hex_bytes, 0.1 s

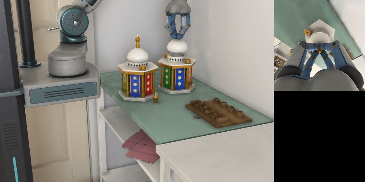R 178 294 1614, 0 100 0, 39 0 -92, 10, tips 0 -14 157, 15 0 157, 0 15 157, -14 0 157. Base. Camera 1304, 0 33 95, 100 1 0

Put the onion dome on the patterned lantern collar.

803800807800800800FFF800800800800800800800800800800800800800800800
